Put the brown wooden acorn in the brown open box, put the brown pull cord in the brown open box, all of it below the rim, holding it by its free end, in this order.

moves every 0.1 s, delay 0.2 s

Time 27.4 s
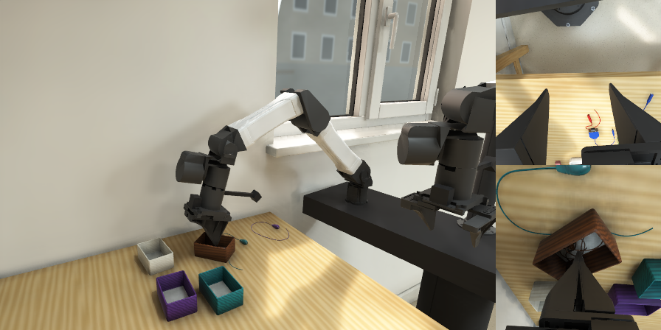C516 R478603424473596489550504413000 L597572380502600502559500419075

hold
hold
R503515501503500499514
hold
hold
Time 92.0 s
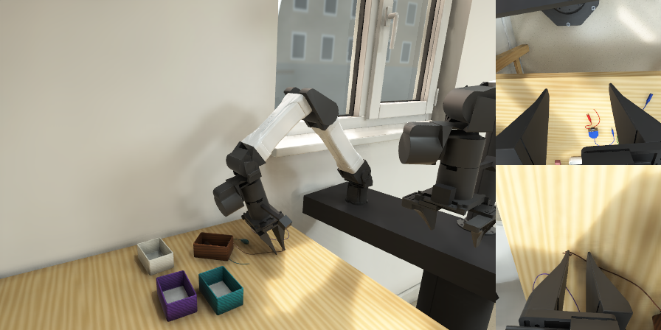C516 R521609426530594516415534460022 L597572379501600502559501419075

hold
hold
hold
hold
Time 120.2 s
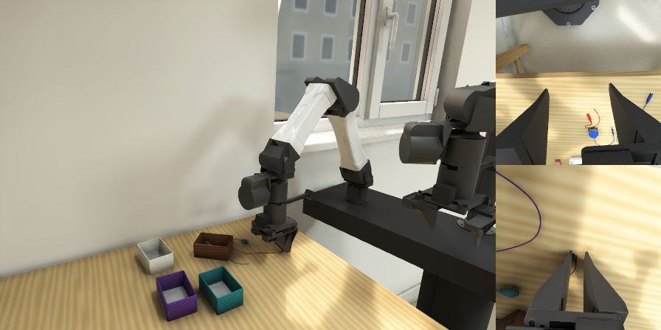C516 R524610428497600500562501421016 L597572379501600502559501419075

hold
hold
hold
hold
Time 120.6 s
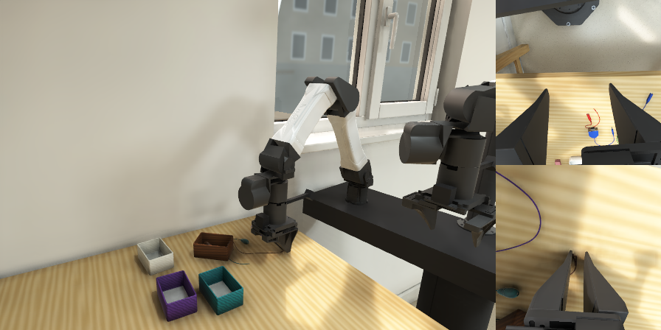C516 R524610428497600500562501421016 L597572379501600502559501419075

hold
hold
hold
hold
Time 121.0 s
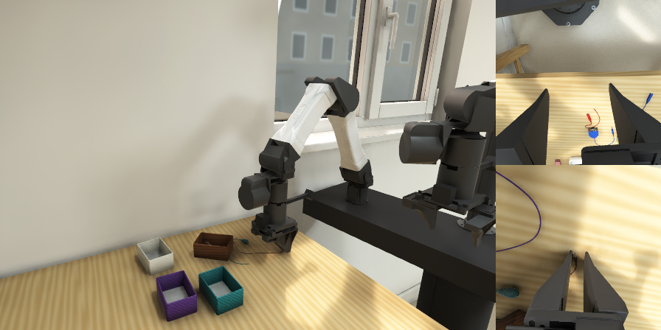C516 R524610428497600500562501421016 L597572379501600502559501419075

hold
hold
hold
hold
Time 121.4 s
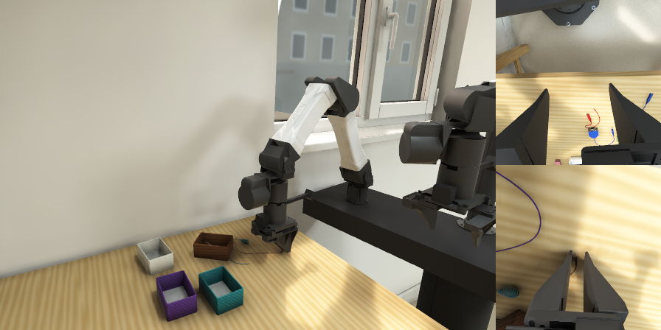C516 R524610428497600500562501421016 L597572379501600502559501419075

hold
hold
hold
hold
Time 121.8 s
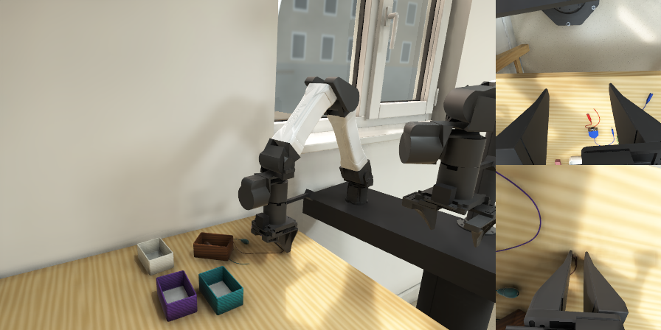C516 R524610428497600500562501421016 L597572379501600502559501419075

hold
hold
hold
hold
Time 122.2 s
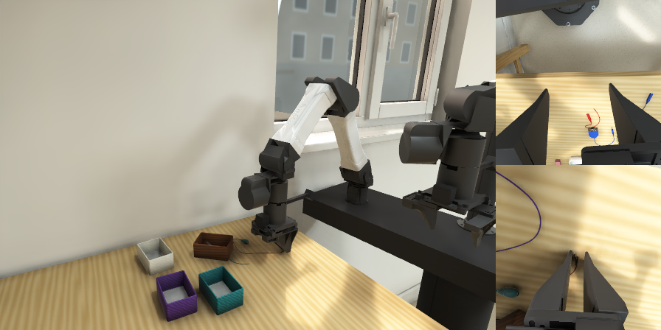C516 R524610428497600500562501421016 L597572379501600502559501419075

hold
R500512503500499500484
hold
hold
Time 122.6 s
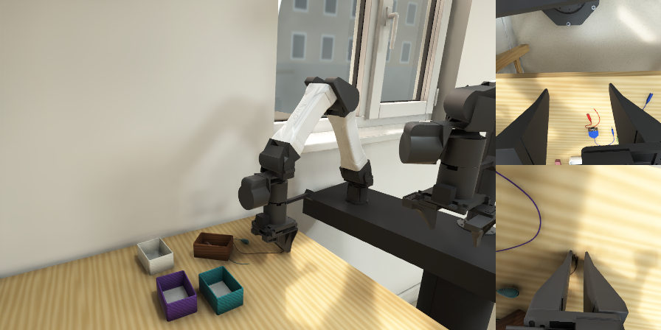C516 R524610428497600500562501421015 L597572379501600502559501419075

hold
hold
hold
hold
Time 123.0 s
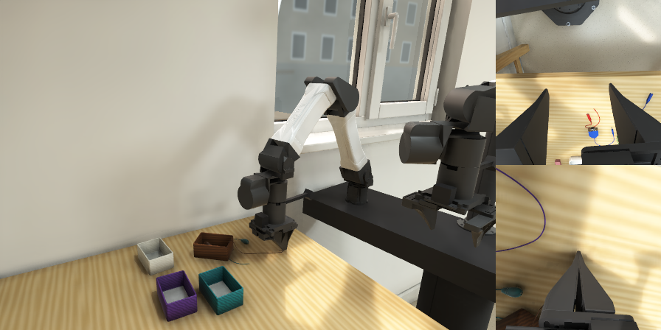C516 R523610429497600501562503421000 L597572379501600502559501419075

hold
hold
hold
hold
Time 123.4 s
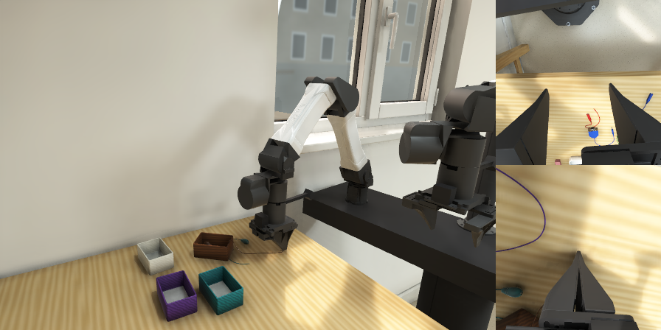C516 R523610429497600501562503421000 L597572379501600502559501419075

hold
hold
hold
hold
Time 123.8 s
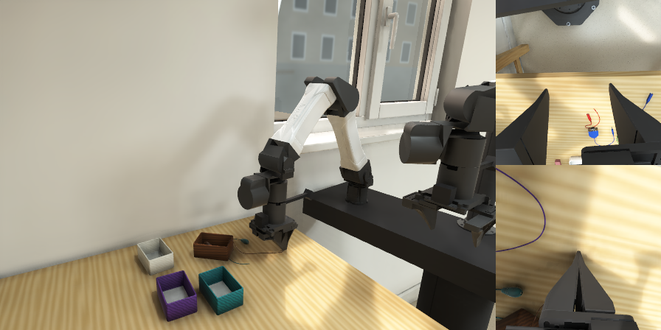C516 R523610429497600501562503421000 L597572379501600502559501419075

hold
hold
hold
hold
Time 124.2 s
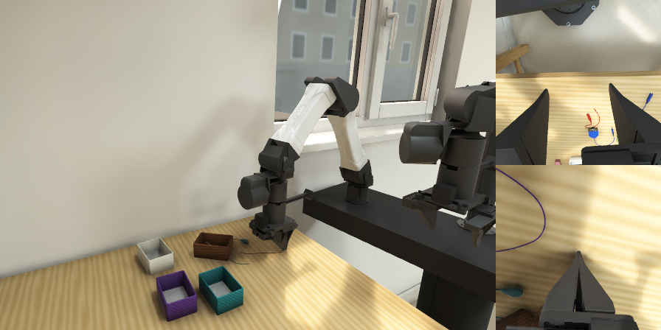C516 R523610429497600501562503421000 L597572379501600502559501419075

hold
hold
hold
hold
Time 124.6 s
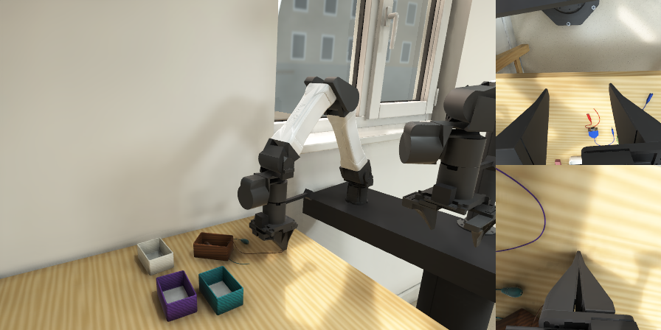C516 R523610429497600501562503421000 L597572379501600502559501419075

hold
hold
hold
hold
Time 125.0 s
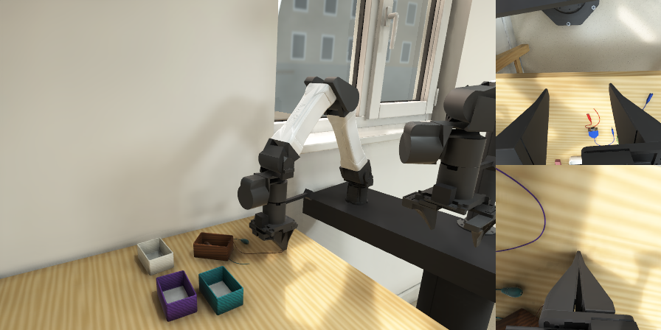C516 R523610429497600501562503421000 L597572379501600502559501419075

hold
hold
hold
hold
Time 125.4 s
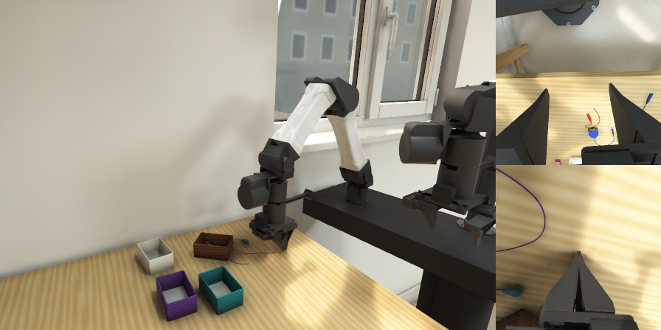C516 R523610429497600501562503421000 L597572379501600502559501419075

hold
hold
hold
hold
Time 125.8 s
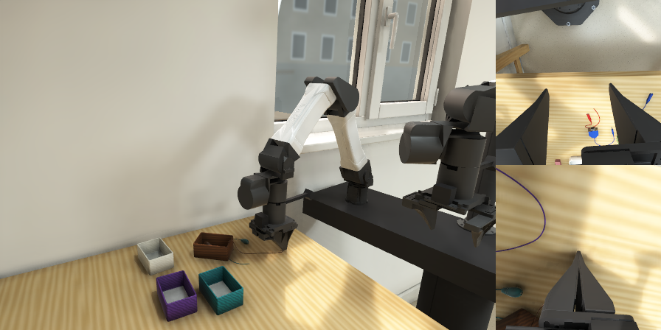C516 R523610429497600501562503421000 L597572379501600502559501419075

hold
hold
hold
hold
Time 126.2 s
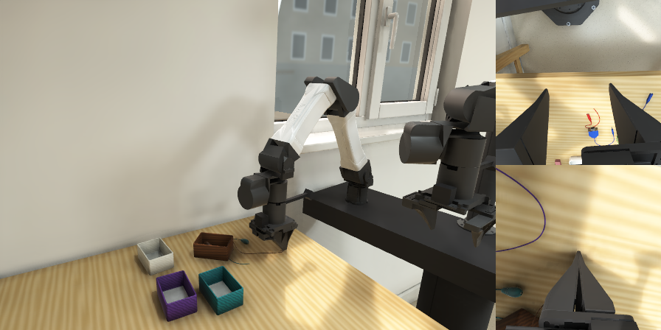C516 R523610429497600501562503421000 L597572379501600502559501419075

hold
hold
hold
hold
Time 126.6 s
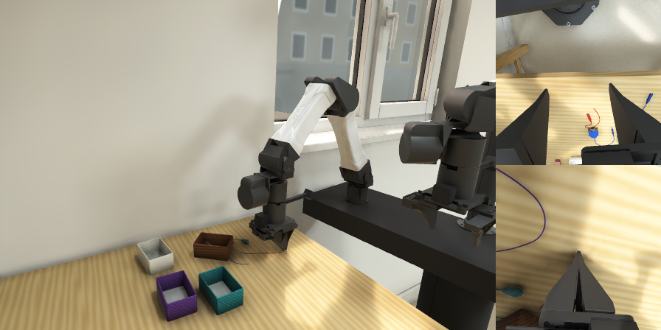C516 R523610429497600501562503421000 L597572379501600502559501419075

hold
hold
hold
hold
